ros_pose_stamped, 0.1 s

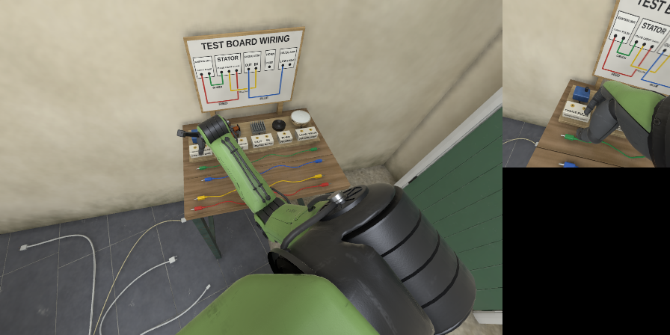R 612 -216 144, 19 26 -95, 81 -58 0, 18, tips 15 23 124, 15 70 125, 6 43 74, -10 40 66. Base. Camera 107 -46 709, 46 -37 -81, -63 -78 0
pose: {position: {x: 0.6116, y: -0.2156, z: 0.1440}, orientation: {x: -0.877, y: -0.452, z: -0.146, w: 0.075}}
gripper: {position: 0.0182}
thumb: {thumb_x: 0.0151, thumb_y: 0.0233, thumb_z: 0.1242}
index: {index_x: 0.0153, index_y: 0.0696, index_z: 0.1250}
middle: {middle_x: 0.0061, middle_y: 0.0435, middle_z: 0.0744}
ring: {ring_x: -0.0099, ring_y: 0.0403, ring_z: 0.0658}
base: {forward: 0.0000, left: 0.0000, turn_left: 0.000}

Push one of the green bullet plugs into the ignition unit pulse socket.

pose: {position: {x: 0.6119, y: -0.2156, z: 0.1233}, orientation: {x: -0.876, y: -0.453, z: -0.146, w: 0.075}}
gripper: {position: 0.0186}
thumb: {thumb_x: 0.0152, thumb_y: 0.0231, thumb_z: 0.1242}
index: {index_x: 0.0150, index_y: 0.0699, index_z: 0.1250}
middle: {middle_x: 0.0061, middle_y: 0.0435, middle_z: 0.0745}
ring: {ring_x: -0.0105, ring_y: 0.0402, ring_z: 0.0658}
